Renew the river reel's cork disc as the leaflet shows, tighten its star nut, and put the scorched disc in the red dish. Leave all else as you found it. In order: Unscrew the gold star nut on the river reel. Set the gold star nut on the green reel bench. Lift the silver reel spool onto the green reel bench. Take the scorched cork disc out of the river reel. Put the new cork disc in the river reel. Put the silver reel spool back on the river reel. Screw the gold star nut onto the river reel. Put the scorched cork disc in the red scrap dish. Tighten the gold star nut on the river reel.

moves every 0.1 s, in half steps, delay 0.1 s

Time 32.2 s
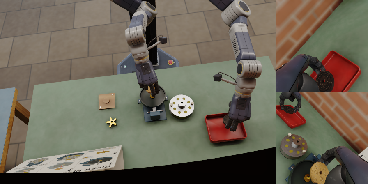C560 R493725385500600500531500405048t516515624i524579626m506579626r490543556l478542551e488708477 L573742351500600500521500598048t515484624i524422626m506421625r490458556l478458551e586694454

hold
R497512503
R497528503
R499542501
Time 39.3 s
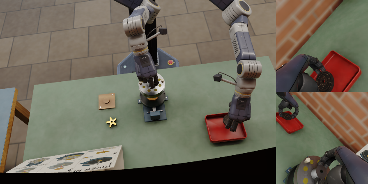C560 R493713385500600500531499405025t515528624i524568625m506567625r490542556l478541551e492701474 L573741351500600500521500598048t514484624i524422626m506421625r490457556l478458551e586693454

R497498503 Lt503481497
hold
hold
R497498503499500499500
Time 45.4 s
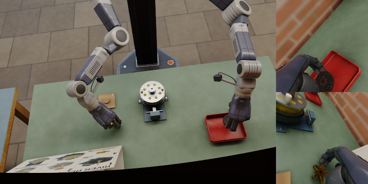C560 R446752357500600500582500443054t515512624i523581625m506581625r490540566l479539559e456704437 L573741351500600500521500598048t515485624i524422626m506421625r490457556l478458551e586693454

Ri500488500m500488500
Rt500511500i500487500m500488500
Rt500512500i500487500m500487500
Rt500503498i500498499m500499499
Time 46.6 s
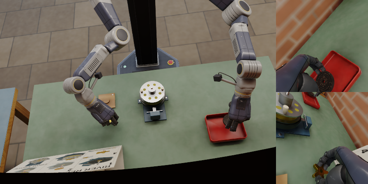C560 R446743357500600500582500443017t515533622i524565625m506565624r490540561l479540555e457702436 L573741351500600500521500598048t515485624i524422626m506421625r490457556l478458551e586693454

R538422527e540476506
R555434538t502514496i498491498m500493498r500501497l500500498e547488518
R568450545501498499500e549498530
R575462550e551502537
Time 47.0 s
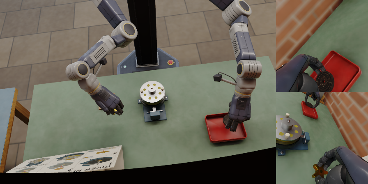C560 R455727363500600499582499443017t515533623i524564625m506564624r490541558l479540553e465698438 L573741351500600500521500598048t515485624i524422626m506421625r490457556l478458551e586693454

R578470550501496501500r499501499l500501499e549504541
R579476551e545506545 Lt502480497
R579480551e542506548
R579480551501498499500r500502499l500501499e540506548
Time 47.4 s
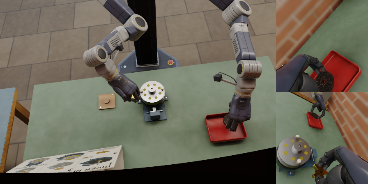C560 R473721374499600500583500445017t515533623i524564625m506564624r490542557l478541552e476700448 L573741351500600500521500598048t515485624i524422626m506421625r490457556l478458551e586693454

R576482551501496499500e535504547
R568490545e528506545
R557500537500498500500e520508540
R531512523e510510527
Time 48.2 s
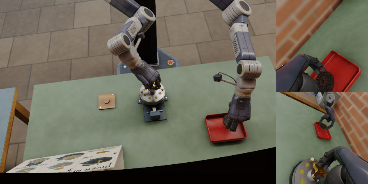C560 R492721386500600500585500447017t515533623i524564625m506564624r490543556l478542551e485703463 L573742351500600500521500598048t516485624i524422626m506421625r490457556l478458551e586693454

hold
R497500503
R499504501
R499506501
R500504500
R500504500
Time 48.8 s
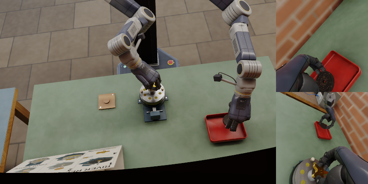C560 R492722386500600500585500447017t515533623i524564625m506564624r490543556l478542551e485704463 L573741351500600500521500598048t516485624i524422626m506421625r490457556l478458551e586693454

R499504499
R499506501
R497506503499504499500
R496504504500526500500
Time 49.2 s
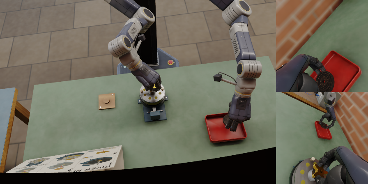C560 R493724385500600500585500447016t515533623i524564625m506564624r490543556l478542551e485704463 L573741351500600500521500598048t516485624i524422626m506421625r490457556l478458551e586693454

R499502504500552500500
R499500504500564500500e515510550
R499500504500560500500 Lt500480497
R497500503500538500500
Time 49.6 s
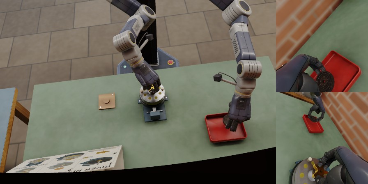C560 R493724386500600500564500423016t515533623i524564625m505564624r490543556l478542551e487707471 L573741351500600500521500598048t516485624i524422626m506421625r490457556l478458551e586693454

hold
hold
hold
R499500499t501507498i499496499m500496499
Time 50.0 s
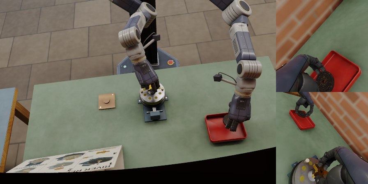C560 R493724386500600500550499413016t515533623i524564625m506564624r490543556l478542551e487707475 L573742351500600500521500598048t515485625i524422626m506421625r490457556l478458551e586693454

R501500496t499500500i500499500m500499500
R501500496t500499500i500502500m500502500
R501500496t500498500i500504500m500504500
R503500494t500498499i500506500m500506500
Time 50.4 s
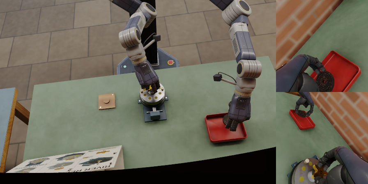C560 R493724385500600500550500413018t515530624i524563625m505563624r490543556l478542551e487707474 L573741351500600500521500598048t515485625i524422626m506421625r490457556l478458551e586693454

R503500492t500493500i500510500m501511501r500499502l500499501
R501500493t500484500i500518500m501519501r500496504l501497503
R503498494t500483500i499518500m501520500r500499505l500499504
R501498496t500484499i499508500m501508500r500499503l500499503
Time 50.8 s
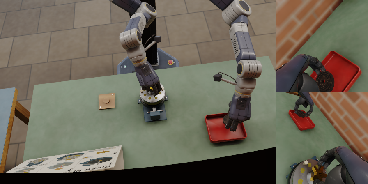C560 R494725383500600500550500413038t516521624i525575625m506575625r490542558l478541552e487706473 L573741351500600500521500598048t515485625i524422626m506421625r490457556l478458551e586693454

R503498497t500496500i499500500m500499500r500501505l500499506
R510498501t500502500
R518498504i500498500
R528498500r500500502
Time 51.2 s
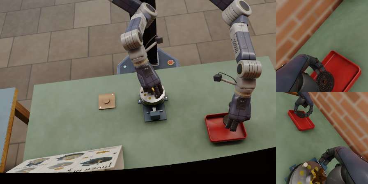C560 R495725382500600500550500413058t515509624i524582625m506582625r490541563l478539558e488706473 L573741351500600500521500598048t515485625i524422626m506421625r490457556l478458551e586693454

R535498493e510484496
R531498475t502504500r500499501
R520500460t502505501r500499501
R497498455
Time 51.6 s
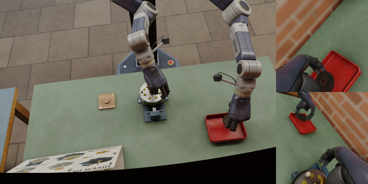C560 R502725380500600500550500413058t514509624i524582625m506581625r490541565l478539559e489703472 L573741351500600500521500598048t515485625i524422626m506421625r490457556l478458551e586693454

R473500459t500506500
R456498476t498505500
R448500499
R452500523t496500500
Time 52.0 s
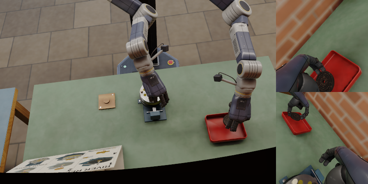C560 R499725372500600500550500413051t518515624i524582625m506581625r490540566l478539559e487701465 L573742351500600500521500598048t515485625i524422626m506421625r490457556l478458551e586693454

R466502542t496498500e503514523
R490500549t497495500
R514500548t499494500
R534500534t500493500
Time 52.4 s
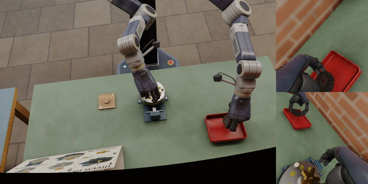C560 R492725378500600499550499413049t513518624i524582625m506581625r490540566l478539559e487704469 L573742351500600500521500598048t515485625i524422626m506421625r490457556l478458551e586693454

R545500514t502494500
R545498489t504496500
R537498469
R514498458t505503500
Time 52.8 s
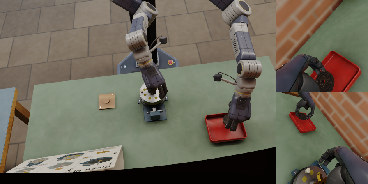C560 R500725381500600500550500413059t511507624i524582625m506581625r490540566l478539559e489705473 L573741351500600500521500598048t515485625i524422626m506421625r490457556l478458551e586693454

R490498453t503506500
R466498463t500508500
R451498479t497508500e492494477
R446500506e496502496
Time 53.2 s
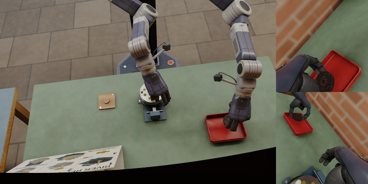C560 R501725373500600500550500413056t520510624i524582625m506581625r490540566l478539559e488701465 L573742351500600500521500598048t515485625i524422626m506421625r490457556l478458551e586693454

R452500528t494501500
R474502545t495498501
R497502551t497495501
R521500544t499494501
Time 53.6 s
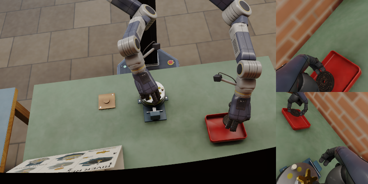C560 R492725376500600499550499413048t514519624i524582625m506581625r490540566l478539559e487704468 L573741351500600500521500598048t515485625i524422626m506421625r490457556l478458551e586693454

R538498530t501494500
R545500506t503495500
R545500483t504497500
R528498463t505501500
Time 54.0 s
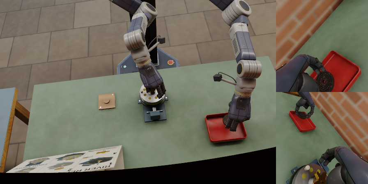C560 R499725382500600500550500413057t510510624i524582625m506581625r490540566l478539559e488706473 L573741351500600500521500598048t515485625i524422626m506421625r490457556l478458551e586693454

R507498453t505504500e501474462
R482498456t502506500
R462498467t499507500
R448498490t497506500
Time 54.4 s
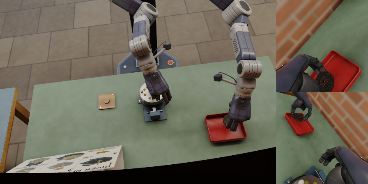C560 R502725374500600500550500413058t519508624i524582625m506581625r490540566l478539559e488701467 L573741351500600500521500598048t515485625i524422626m506421625r490457556l478458551e586693454

R446500514t495503500
R459502535t494500500
R480502548t495497500
R507500550t498495500e507512535
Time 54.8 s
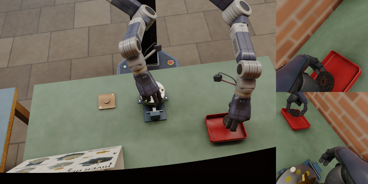C560 R493725375500600499550499413048t515518624i524582625m506581625r490540566l478539559e487703466 L573742351500600500521500598048t515485625i524422626m506421625r490457556l478458551e586693454

R527500541t500494500
R541500521t502494500
R548498500t504495500
R541498476t505498500 Lt499480496i499508499
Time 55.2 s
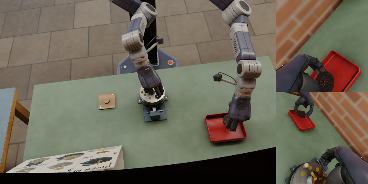C560 R497726382500600500550500413055t510512624i524582625m506581625r490540566l478539559e488706473 L573741351500600500521500598048t515485625i524422626m506421625r490457556l478458551e586693454

R524498459t506501501
R497498455t504504501
R475498458t501507501
R458498474t498507500e493492473
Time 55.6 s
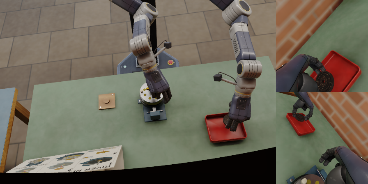C560 R503726375500600500550500413060t519506625i524582625m506581625r490540566l478539559e488702468 L573741351500600500521500598048t514484624i524422626m506421625r490457556l478458551e586693454

R446498494t495506500e494500489
R449500520t494502499 Lt502480496
R462502541t494499499
R486502548t495496500
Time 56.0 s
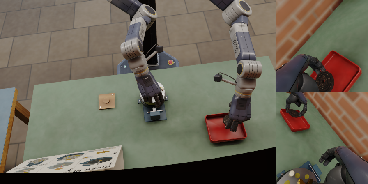C560 R494725373500600500550499413049t517518624i524582625m506581625r490540566l478539559e487702465 L573742351500600500521500598048t514484624i524422626m506421625r490457556l478458551e586693454

R507500547t498494500
R520500534t500493500
R521500521t502494500
R514498511t503496500
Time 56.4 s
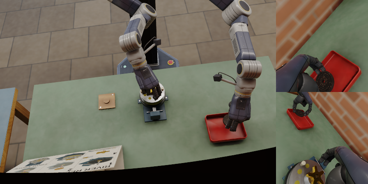C560 R494726382500600499550499413052t511514624i524582625m506581625r490540566l478539559e487706472 L573741351500600500521500598048t514484624i524422626m506421625r490457556l478458551e586693454

Rt504498501
Rt505499501
Rt505501501
R497498503t505502500
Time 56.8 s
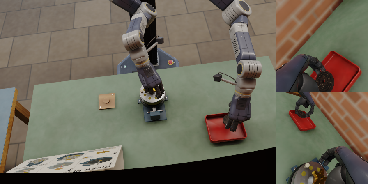C560 R496726383500600500550500413058t512509624i524582625m506581625r490540566l478539559e488706474 L573741351500600500521500598048t514484624i524422626m506421625r490457556l478458551e586693454

R492498506500494500500t504503500
R486498511500486500500t502500500i500496500m500496500
R483498511500484500500t500499500i500495500m500495500
R483498511500486500500t498498500i500495500e500496492
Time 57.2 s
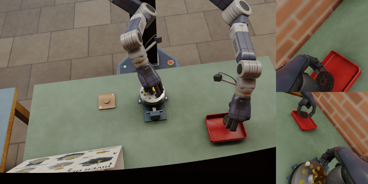C560 R495726384500600500554500416056t517510624i524581625m506581625r490540566l478539559e487707473 L573741351500600500521500598048t514484624i524422626m506421625r490457556l478458551e586693454

Rt499504500i500499500m501500500
R496498504t499511500i500498500m500498500r500500499l501501499 Lt502480497
Rt500505500r500500501l501500500
Rt500511500i500490500m500490500r500500501
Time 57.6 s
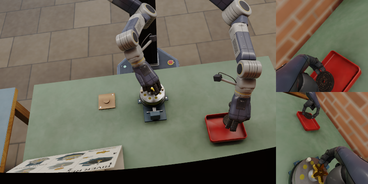C560 R493725385500600500560500420050t515513625i524577625m506577625r490540566l478539559e487707472 L573741351500600500521500598048t515484624i524422626m506421625r490457556l478458551e586693454

Rt500512500i500488500m500501500r500500501
Ri500488500
Rt500511500i499488500
Rt500510500i499494500
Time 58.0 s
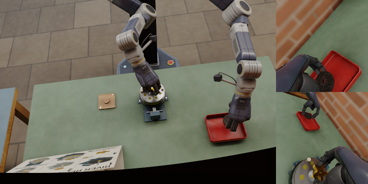C560 R493725385500600500560500420031t515526625i524567626m506577625r490540566l479539559e487707472 L573742351500600500521500598048t515484624i524422626m506421625r490457556l478458551e586693454

Rt500504500i499494500
Rt500503498i499495498m500497499r500500499
Rt501509496i499491497m500494499r500500497l500501498
Rt502516494i498488496m500491498l500500497
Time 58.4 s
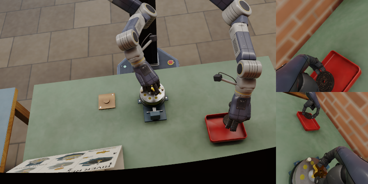C560 R493725385500600500560500420025t515530625i524563626m506577625r490540566l479539559e487707473 L573741351500600500521500598048t515484624i524422626m506421625r490457556l478458551e586693454

Rt502517494r500500497
R497498503500520500500t501514496i498490497m500494499r500500497l501500498
R497498503500560500500t500511497i498491497m500497499r500500497l501501498
R496498501500586500500t502511497i498490497r500500497l501501498
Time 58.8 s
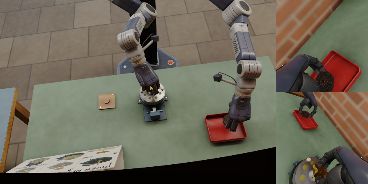C560 R493726385500600500549500413020t514532623i525563626m506571624r490540562l479539556e487707474 L573741351500600500521500598048t515484624i524422626m506421625r490457556l478458551e586693454

R497498500500594500500t503510497m500502501r500500497l500500498
R496498499500598500500l500500498e521480524
R494498500500598500500r500501497l500500498
R493498501500596500500l500501498
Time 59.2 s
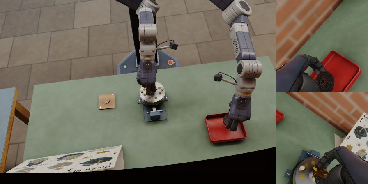C560 R493726385501600500481500402021t514532624i525562626m506573625r491540559l479540553e491706482 L573742351500600500521500598048t515484624i524422626m506421625r490457556l478458551e586693454

R493498501501598501500t504512497m500497499
R493498501501598501500t507514496i497490496m500496498r499501499l500501499
R490498501500598500500t509515495i496489496m500495498r499501499l500501499
R489496503500578500500t507515495i496490497e506450443
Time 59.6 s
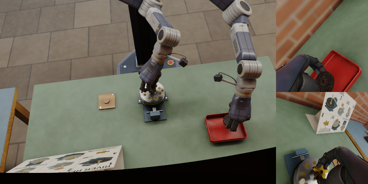C560 R494726385501600500421500438018t510533623i526561625m506570623r490541557l479541552e494698477 L573742351500600500521500598048t515484624i524422626m506421625r490457556l478458551e586693454

R487496504501540501500t506517495i497489497m500497500r500501499
R489496506
hold
Rt508518495m500497500r500501499
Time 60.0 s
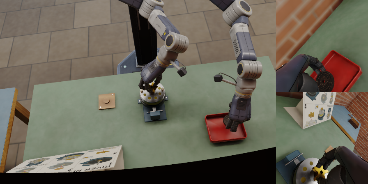C560 R494726385500600499408500460016t509533623i526560626m506568623r490542556l478542551e495692470 L573742351500600500521500598048t515484624i524422626m506421625r490457556l478458551e586693454

R496498504500500500500
Ri496489497m500497499
hold
Rt508518494i496487496m500496498
R493498504501496499500t505511497i498492497m500498499 L494498497
